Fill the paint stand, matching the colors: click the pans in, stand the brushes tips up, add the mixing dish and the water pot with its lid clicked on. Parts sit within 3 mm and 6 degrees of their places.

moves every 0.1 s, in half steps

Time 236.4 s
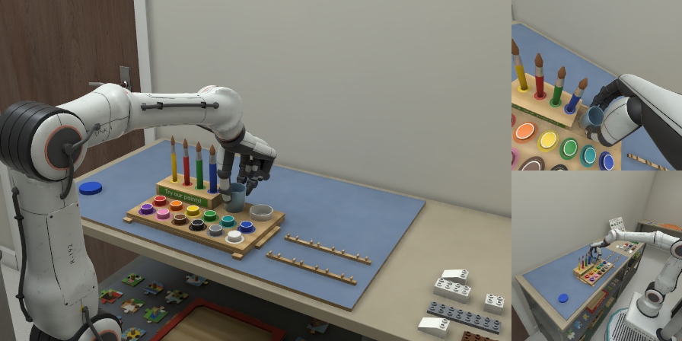C524 R488650563490599508557499582042t521533677i534595679m509595677r486560580l469560573e423573443

R499502498496500495500
R494506502493500490500t501512498i499492498m500496499r500501500
R491504505490500488500t500504500i500497500m500499500
R493500504493500490500t500499500i500501500m500501500r500499500
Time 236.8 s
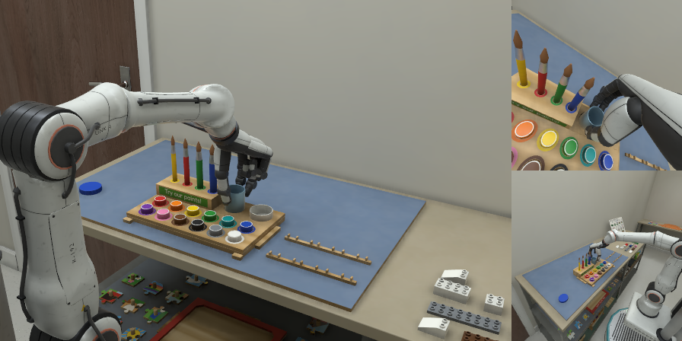C524 R487651564497600503557499582043t521531677i534596679m509596678r486561580l469560573e423573444

Rt500499500i500501500m500501500r500499500
R500498500499500498500t500499500i500502500m500502500
Rt500498500i500502500m500503500
Rt500495500i499507500m500507500r500500502l500499502
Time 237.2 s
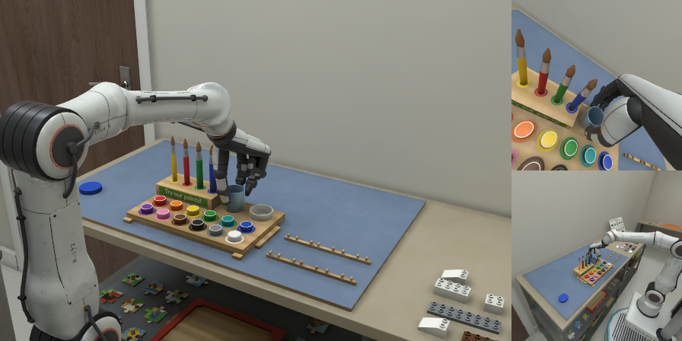C524 R487651564499600502557499582048t521529677i534599679m509599678r486560580l469560573e423573444

Rt500494500i499509500m500508500r500497504l500500504
Rt501498500i500507499r500498508l500498505
R499500498i500502499r500499506l501497508
R498500501r500500504
